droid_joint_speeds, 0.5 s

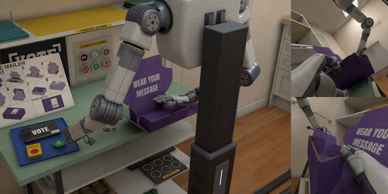R joints -14 17 -12 71 108 -65 -107, 292 -92 831, 1 68 -73, 41 67 62, 29, tips 52 104 75, 27 144 97, 4 153 102, -18 145 97, -42 126 77. L joints -6 32 -14 60 128 -93 -129, 291 220 892, 5 -81 -58, -4 58 -81, 46, tips 15 -16 124, 21 -77 125, 4 -78 125, -12 -77 122, -27 -80 109. Torso joints 926. Base. Camera -900 934 1766, 71 -53 -47, -59 -80 0

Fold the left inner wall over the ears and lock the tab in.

[0.00, 0.00, 0.00, 0.00, 0.00, 0.00, 0.00, 0.69, 0.006, -0.001, 0.000, 0.000, 0.000, 0.000, 0.000, 0.000, 0.000, 0.000, 0.000, 0.000, 0.003, -0.004, 0.008, -0.12, -0.09, 0.02, 0.38, 0.00, 0.18, 0.18, 0.52, 0.000, 0.000, 0.000, 0.000, 0.000, 0.000, 0.000, 0.000, 0.000, 0.000, 0.000, 0.000, 0.000, 0.000, 0.000, 0.000, 0.000, 0.000, 0.000]
